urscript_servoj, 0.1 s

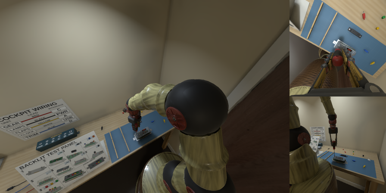R joints -9 -10 32 117 0 41 151, 416 60 1064, 0 0 -100, 61 -79 0, 31. Torso joints 285. Base. Camera 47 157 1779, 64 -30 -71, -43 -90 0
servoj([-0.1492, -0.1692, 0.5604, 2.0362, 0.0034, 0.7118, 2.6322])
rq_move(196)
set_torso([0.285])
set_base([0.000, 0.000, 0.0000])

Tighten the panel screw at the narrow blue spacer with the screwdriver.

servoj([-0.1516, -0.1666, 0.5634, 2.0365, 0.0021, 0.7068, 2.8885])
rq_move(212)
set_base([0.000, 0.000, 0.0003])
